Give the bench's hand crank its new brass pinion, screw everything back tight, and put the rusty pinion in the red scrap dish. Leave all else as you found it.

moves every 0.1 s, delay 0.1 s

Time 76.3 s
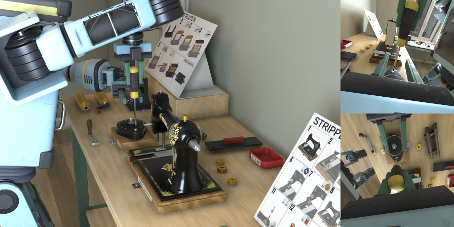C521 R471620636501600500595499532029e494548565 L468639648525507403403500475045e380629719

R500501500499479502500 L502500493500500500480
R501501501499458502500e503508500 L504500485
R500501501499452501500 L505500477
R499501501499451501500 L505500473
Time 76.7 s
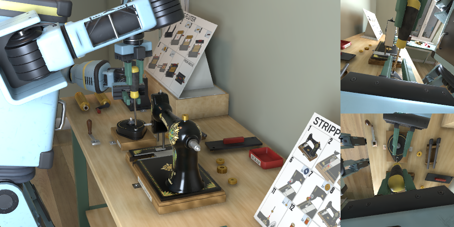C521 R471620637501600499568500573029e494551566 L470639642525507403403500475025e382631718

R499501501499450500500 L505499477
R499501501499450500500 L504500485
R500501501499450501500e501506500 L502500492
R500501500499450501500 L500500498500500500483
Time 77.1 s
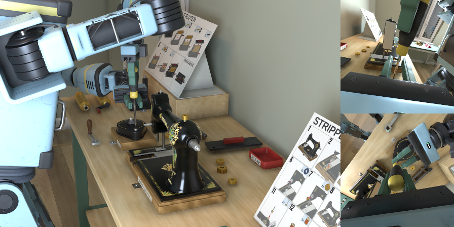C521 R471620637502600499499501600029e495554566 L471639634525507403403500475025e385633715

R499501500500451501500
R500501500500451501500
R499501500500450500500 L502501501500500500497
R499501500500450500500
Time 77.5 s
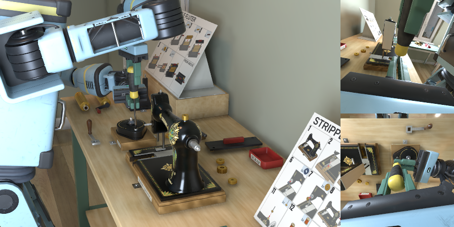C521 R471620637502600500431501572029e496558565 L471639634525507403403501475006e385633715

R499501500500451500500
R500501500501451501500e502504498 L501501502500499501508
R500501500501450501500
R499500501501454500514
